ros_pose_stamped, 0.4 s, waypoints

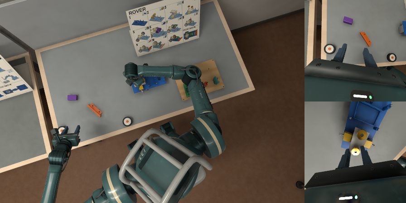R 483 -73 890, -1 -1 -100, -94 -35 1, 31. L 402 332 973, 56 -25 -79, -41 -91 0, 50. Base. Camera 167 -7 2008, 15 -9 -99, -49 -87 0
right_pose: {position: {x: 0.4828, y: -0.0732, z: 0.8896}, orientation: {x: 0.821, y: -0.570, z: -0.002, w: 0.005}}
right_gripper: {position: 0.0314}
left_pose: {position: {x: 0.4019, y: 0.3317, z: 0.9735}, orientation: {x: 0.924, y: -0.200, z: 0.320, w: 0.067}}
left_gripper: {position: 0.0503}
base: {forward: 0.0000, left: 0.0000, turn_left: 0.000}

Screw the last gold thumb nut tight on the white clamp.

right_pose: {position: {x: 0.4824, y: -0.0732, z: 0.8897}, orientation: {x: 0.989, y: -0.151, z: -0.006, w: 0.002}}
left_pose: {position: {x: 0.4022, y: 0.3313, z: 0.9731}, orientation: {x: 0.924, y: -0.200, z: 0.320, w: 0.067}}
base: {forward: -0.0003, left: -0.0001, turn_left: 0.000}
